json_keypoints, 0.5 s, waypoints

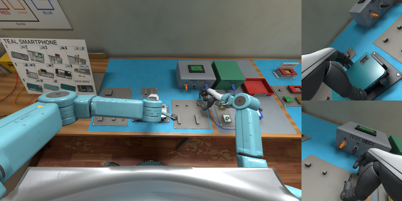R 476 -272 27, 1 43 -90, 100 -4 -1, 26, tips 16 19 106, 16 75 108, 7 43 74. L 421 -13 48, 1 3 -100, -100 1 -1, 74, tips 15 0 124, 21 -89 125, 4 -90 125. Base. Head 0 58. Camera 138 0 586, 53 0 -85, 0 -100 0
{"right": {"points": [474.8, -324.1, 135.3, 453.4, -271.4, 27.3, 499.0, -273.3, 26.9], "thumb": [16.1, 18.7, 106.4], "index": [16.4, 75.3, 107.6], "middle": [6.6, 43.4, 73.9]}, "left": {"points": [419.5, -16.5, 168.0, 373.4, -12.6, 47.6, 467.8, -13.4, 48.5], "thumb": [15.0, 0.1, 124.3], "index": [21.0, -89.1, 125.1], "middle": [4.3, -89.6, 125.2]}, "base": [0.0, 0.0, 0.000], "head": [0.001, 1.013]}

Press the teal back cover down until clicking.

{"right": {"points": [475.0, -324.0, 135.5, 453.7, -271.2, 27.4, 499.0, -273.1, 27.1], "thumb": [16.0, 18.7, 106.3], "index": [16.5, 75.3, 107.6], "middle": [6.6, 43.4, 73.6]}, "left": {"points": [419.5, -16.4, 168.0, 370.3, -12.4, 47.6, 470.8, -13.2, 48.4], "thumb": [15.5, 1.9, 124.3], "index": [21.0, -94.5, 125.1], "middle": [4.3, -94.2, 125.2]}, "base": [0.1, 0.1, 0.000], "head": [0.002, 1.010]}
